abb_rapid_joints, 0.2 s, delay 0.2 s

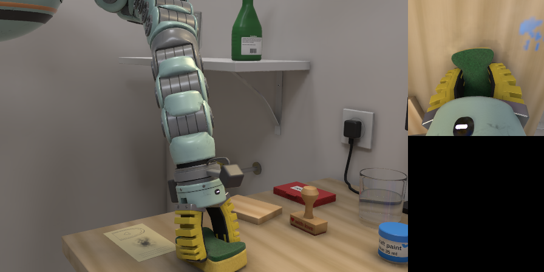R joints 51 26 27 -8 27 -13 -42, 238 -462 25, 5 -27 -96, -98 -18 0, 41. Torso joints 623. Camera -98 -963 309, 53 83 -19, 84 -54 0
MoveAbsJ [51.1,25.6,26.6,-7.8,27.3,-13.0,-42.3], vmax, fine, tool0;
g_MoveTo 41.2;
Set_torso [623.0];

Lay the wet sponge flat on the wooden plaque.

MoveAbsJ [68.8,21.3,17.7,-0.3,24.8,-18.1,-32.3], vmax, fine, tool0;
g_MoveTo 37.1;
